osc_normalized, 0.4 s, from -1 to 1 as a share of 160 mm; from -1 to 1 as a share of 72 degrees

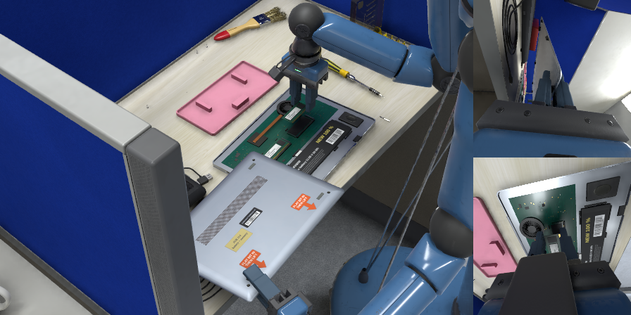R 311 -281 59, 2 1 -100, -80 61 -1, 29. L 434 221 88, 61 -78 17, -9 14 99, 11. Base. Camera 406 1033 1229, 4 -70 -72, -100 0 -5

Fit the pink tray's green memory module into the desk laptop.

[-0.051, 0.020, -0.129, 0.000, 0.000, 0.000, 0.51, 0.000, 0.000, 0.000, 0.000, 0.000, 0.000, 1.00, 0.000, 0.000, 0.000]
